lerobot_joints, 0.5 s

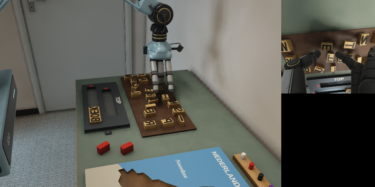R joints -60 60 -50 91 50 56 99, 706 337 62, -1 -5 -100, -26 -96 5, 43, tips 0 -34 175, 30 122 160, 0 32 178, -30 124 157. Torso joints 495. Camera 285 -516 536, 32 81 -50, 93 -37 1
{"j1.pos": -60.1, "j2.pos": 59.6, "j3.pos": -50.1, "j4.pos": 90.7, "j5.pos": 49.7, "j6.pos": 56.1, "j7.pos": 99.3, "grip.pos": 28, "thumb_x.pos": 0.0, "thumb_y.pos": -34.5, "thumb_z.pos": 175.4, "index_x.pos": 30.3, "index_y.pos": 121.8, "index_z.pos": 159.6, "middle_x.pos": 0.0, "middle_y.pos": 31.9, "middle_z.pos": 177.7, "ring_x.pos": -30.3, "ring_y.pos": 124.4, "ring_z.pos": 156.8, "t1.pos": 495.3}

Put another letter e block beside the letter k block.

{"j1.pos": -59.3, "j2.pos": 60.7, "j3.pos": -49.9, "j4.pos": 89.1, "j5.pos": 50.2, "j6.pos": 56.1, "j7.pos": 101.2, "grip.pos": 28, "thumb_x.pos": 0.0, "thumb_y.pos": -34.3, "thumb_z.pos": 175.4, "index_x.pos": 30.3, "index_y.pos": 126.0, "index_z.pos": 155.4, "middle_x.pos": 0.0, "middle_y.pos": 32.0, "middle_z.pos": 177.6, "ring_x.pos": -30.3, "ring_y.pos": 123.8, "ring_z.pos": 157.6, "t1.pos": 495.4}
